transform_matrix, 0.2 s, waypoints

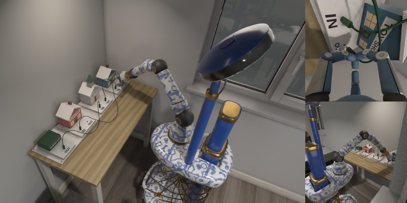R 712 -282 98, 68 -28 -68, 62 -29 73, 1, tips 0 -9 130, 8 1 133, -8 2 133. Base. Camera -134 962 1277, 29 -67 -68, -88 -47 9
matrix: 0.404 0.616 0.676 0.712 0.914 -0.288 -0.285 -0.282 0.019 0.733 -0.680 0.098; gripper: 0.001; thumb: 0.000 -0.009 0.130; index: 0.008 0.001 0.133; middle: -0.008 0.002 0.133
base: 0.000 0.000 0.000

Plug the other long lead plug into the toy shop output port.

matrix: 0.403 0.606 0.685 0.717 0.915 -0.284 -0.287 -0.291 0.021 0.743 -0.669 0.087; gripper: 0.000; thumb: 0.000 -0.003 0.126; index: -0.008 -0.004 0.121; middle: 0.007 -0.004 0.121
base: 0.001 0.000 0.000
